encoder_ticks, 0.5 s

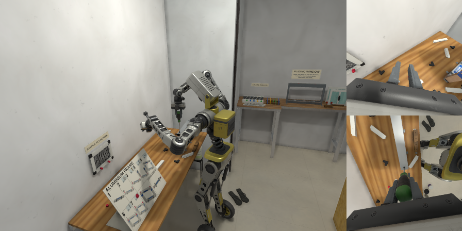R joints 152 -4 -122 97 -24 66 136, 320 58 370, 0 0 -100, -94 -33 0, 28. L joints 94 104 -77 125 -83 54 -12, 412 376 360, 72 -26 -64, -48 -86 -19, 22. Torso joints 467. Base. Camera -650 1351 1061, 57 -72 -39, -80 -60 -6
3778,2006,660,3149,1778,2802,3595,28,3120,3230,1167,3469,1103,2665,1912,22,467,0,0,2048

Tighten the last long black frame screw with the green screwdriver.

3694,2055,754,3141,1660,2864,3410,0,3120,3230,1167,3468,1103,2666,1912,22,466,0,0,2048
